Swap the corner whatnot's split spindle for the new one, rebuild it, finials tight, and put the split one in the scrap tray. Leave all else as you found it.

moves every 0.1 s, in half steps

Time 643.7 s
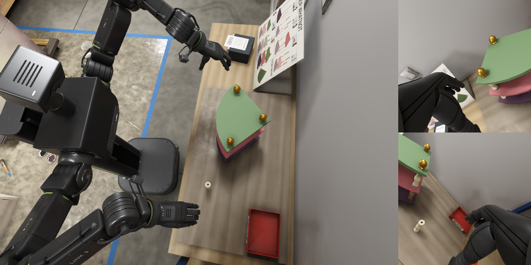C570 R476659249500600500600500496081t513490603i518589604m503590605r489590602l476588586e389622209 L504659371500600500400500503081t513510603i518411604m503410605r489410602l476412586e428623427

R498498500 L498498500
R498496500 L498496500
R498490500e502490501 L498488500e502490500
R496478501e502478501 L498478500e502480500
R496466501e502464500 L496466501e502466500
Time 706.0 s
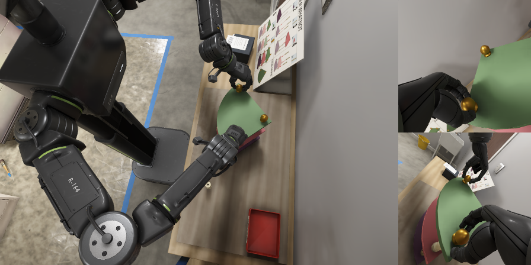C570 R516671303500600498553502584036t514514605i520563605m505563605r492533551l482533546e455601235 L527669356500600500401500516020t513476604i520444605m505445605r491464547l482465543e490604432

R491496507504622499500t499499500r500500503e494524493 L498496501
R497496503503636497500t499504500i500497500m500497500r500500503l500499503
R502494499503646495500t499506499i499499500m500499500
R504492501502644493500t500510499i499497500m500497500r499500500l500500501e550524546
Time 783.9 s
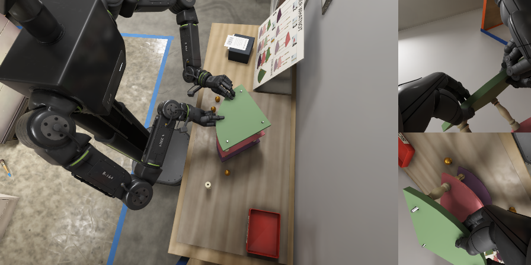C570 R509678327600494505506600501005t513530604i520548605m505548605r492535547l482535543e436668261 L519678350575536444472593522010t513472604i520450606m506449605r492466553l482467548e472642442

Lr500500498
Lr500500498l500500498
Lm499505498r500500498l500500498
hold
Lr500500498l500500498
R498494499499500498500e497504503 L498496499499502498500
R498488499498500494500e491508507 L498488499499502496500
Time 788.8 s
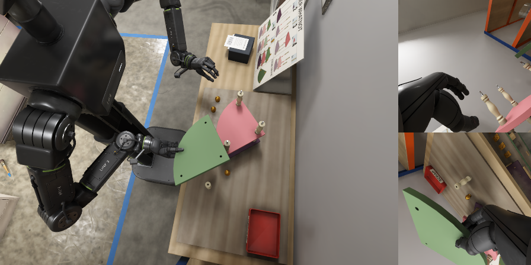C570 R472679296594465496534593486005t512530604i520548605m505548605r491536547l482535542e380662246 L503683377574537444470593523040t513487605i520434605m505434606r491466555l482467550e455636459

R453616509507510510500
R462626521509510516500
R468634528510510520500
R473638530510510522500
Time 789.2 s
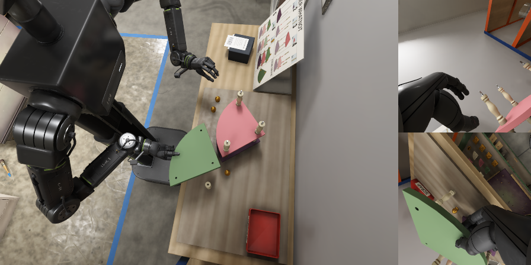C570 R465699298596472489526596489005t512530604i520548605m505548605r491536547l482535542e376665253 L503683377574537444470593523040t513487605i520434605m505434606r491466555l482467550e455636459

R478638527512508521500
R485628519512506521500
R490614509512504520500
R494588502509502516500
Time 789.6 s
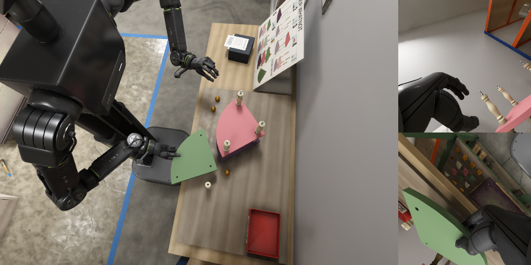C570 R463721302597484484515599494005t512530604i520548605m505548605r491536547l482535542e377671261 L503683377574537444470593522040t513487605i520434605m505434606r491466555l482467550e455636459

R496562501506500513500
R498534499
hold
R498504499502500501500
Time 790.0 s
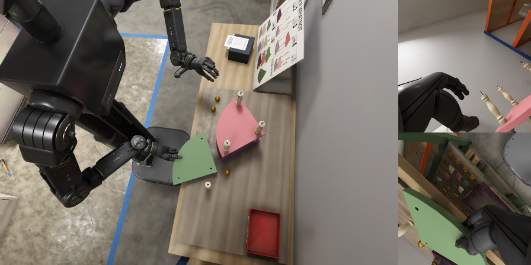C570 R463729302598490484510599496005t512530604i520548605m505548605r491536547l482535542e379672263 L503684377574537444470593522040t513487605i520434605m505434606r491466555l482467550e455636459

hold
hold
hold
R500506500502500499500
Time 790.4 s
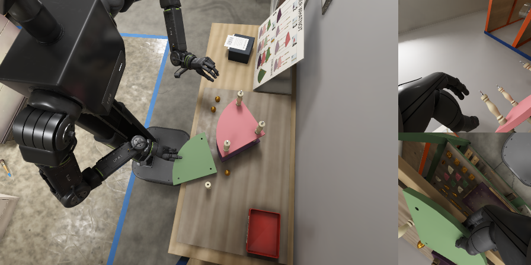C570 R463729302598491483509600497005t512530604i520548605m505548605r491536547l482535542e379672263 L503684377574537444470593522040t513487605i520434605m505434606r491466555l482467550e455636459

R500512500504502499500
R500516500506502498500
R499514498t505540475i496478488m498481489
R498510499t501516495i499492497m499493497
